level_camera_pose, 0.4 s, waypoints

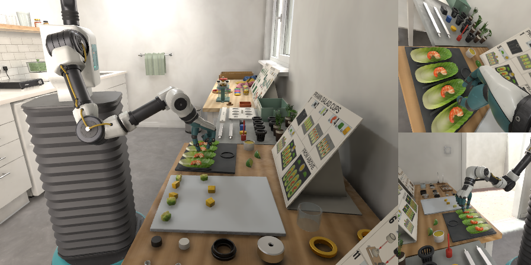R 8 369 921, 0 100 0, 87 0 49, 15, tips 15 26 124, 15 68 126, 7 44 74, -10 40 66, -21 40 58. Base. Camera 434, -1 32 95, 100 2 0
R502592480500600500587500549015t500500500i500500500m500500500r500500500l500500500 B500500500

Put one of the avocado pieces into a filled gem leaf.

R502592454500600500596500526015m500499499l500499501
